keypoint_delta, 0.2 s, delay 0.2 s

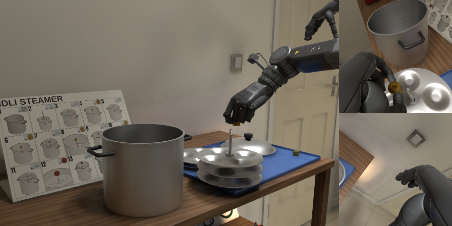R 601 -56 1363, 0 100 0, -64 0 77, 96, tips 15 -12 123, 21 106 124, 4 106 125, -13 107 122, -28 104 102. L 192 209 951, -19 94 28, 82 0 57, 9, tips 18 -30 107, 18 -62 108, 6 -45 63, -10 -43 56, -22 -42 51. Base. Camera 403, 0 18 98, 100 0 0

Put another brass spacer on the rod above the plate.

R500500500 L489512515493500494508499504t500492495i502511495m500501500r500500500l500500500 B500500500
